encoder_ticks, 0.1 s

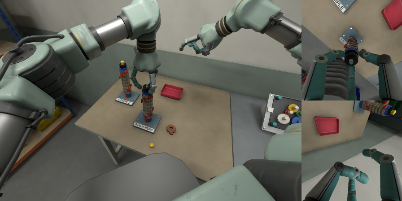R joints 114 76 -92 104 115 -77 32, 550 -408 312, 66 24 -71, 67 24 71, 55, tips 0 28 102, 34 19 147, -35 20 147. L joints 102 -15 -80 60 143 -127 -114, 467 -169 236, -1 1 -100, 55 -84 -1, 42, tips 0 30 147, 25 -14 146, -25 -14 147. Torso joints 313. Base. Head -22 45. Camera 101 -35 550, 65 -27 -71, -38 -93 0
3351,2912,998,3228,3358,1176,2408,55,0,28,102,34,19,147,-35,20,147,3212,1873,1135,2732,3674,599,750,42,0,30,147,25,-14,146,-25,-14,147,313,0,0,2048,1795,2562

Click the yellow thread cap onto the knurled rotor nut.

3351,2912,998,3228,3358,1176,2408,55,0,28,101,34,20,147,-35,20,147,3212,1873,1136,2732,3674,598,748,33,0,24,147,21,-12,147,-21,-12,147,313,0,0,2048,1796,2562
